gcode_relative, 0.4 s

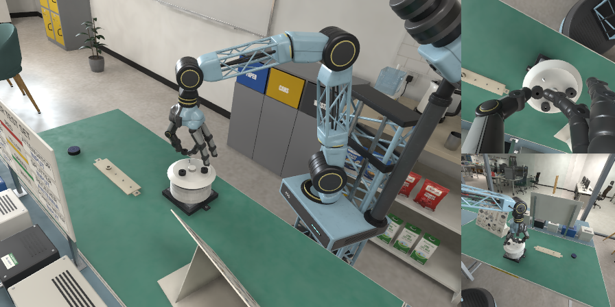R 614 -148 188, 1 0 -100, -73 69 -1, 20, tips 0 -24 175, 30 99 175, 0 19 178, -30 95 176. Base. Camera 904 725 826, -39 -72 -57, -91 40 12

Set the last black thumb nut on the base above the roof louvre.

G91 G1 X-12.5 Y7.2 Z-9.5 A-0.1 B0.0 C5.3 S5.2
